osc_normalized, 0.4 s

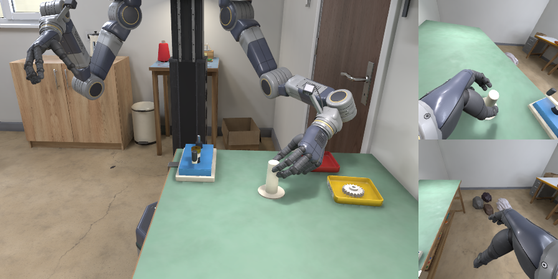R 498 -276 279, 27 49 -83, 92 -39 7, 96, tips 15 -12 123, 21 106 124, 4 106 125, -13 107 122, -28 104 102. L 610 334 83, -3 -74 -67, -100 3 1, 47, tips 15 -15 125, 24 -77 125, 6 -78 126, -10 -40 66, -21 -39 60. Base. Camera 1362 220 459, -92 -8 -38, -9 100 1

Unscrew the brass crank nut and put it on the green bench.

[0.001, 0.002, 0.000, 0.000, 0.000, 0.000, -1.00, 0.000, 0.000, 0.000, 0.000, 0.000, 0.000, 0.000, 0.000, 0.000, 0.000, 0.000, 0.000, 0.000, 0.000, 0.000, -0.064, -0.094, 0.234, 0.185, -0.037, -0.522, 0.16, -0.006, -0.002, 0.000, 0.000, 0.000, 0.000, 0.006, -0.002, 0.000, 0.000, 0.000, 0.000, 0.000, 0.000, 0.000, 0.000, 0.000, 0.000]
